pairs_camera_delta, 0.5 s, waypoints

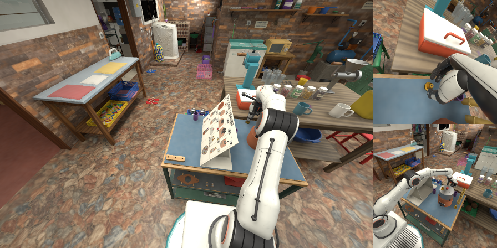R 507 -52 994, -9 79 61, 60 -44 66, 33, tips 22 39 176, 34 93 178, 8 94 178, -14 57 94, -30 56 84. Base. Camera 730, 0 -71 -71

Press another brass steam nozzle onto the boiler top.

position x=-2 y=+17 z=+11 rotation rx=+0.2 ry=+0.1 rz=+0.0 grip=-14 thumb thumb_x=+0 thumb_y=+4 thumb_z=+0 index index_x=+0 index_y=-10 index_z=+0 middle middle_x=+1 middle_y=-10 middle_z=+0 ring ring_x=+0 ring_y=+0 ring_z=+0 little little_x=+0 little_y=+0 little_z=-1 | base forward=+0 left=+0 turn_left=+0.0
